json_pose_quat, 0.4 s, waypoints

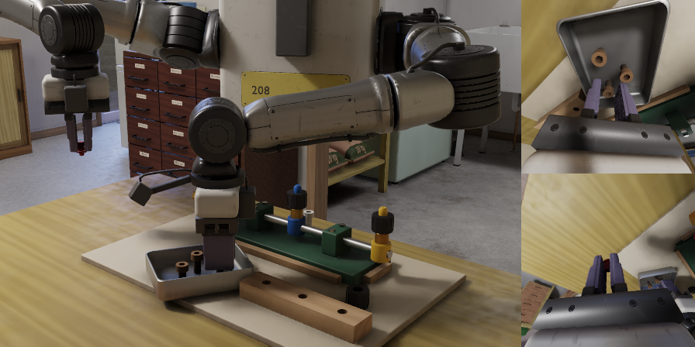R 414 -274 156, 0 0 -100, -45 89 0, 10. L 544 -8 48, 0 0 -100, -97 -24 0, 25. Base. Camera 1335 248 417, -93 -23 -29, -24 97 0
{"right": {"position": [0.414, -0.274, 0.156], "rotation": [0.001, -0.234, 0.972, 0.001], "gripper": 0.010}, "left": {"position": [0.544, -0.008, 0.048], "rotation": [0.002, -0.788, 0.616, 0.001], "gripper": 0.025}, "base": [0.000, 0.000, 0.000]}

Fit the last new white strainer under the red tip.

{"right": {"position": [0.413, -0.274, 0.156], "gripper": 0.009}, "left": {"position": [0.535, -0.004, 0.088], "rotation": [0.002, -0.768, 0.641, 0.001], "gripper": 0.030}}
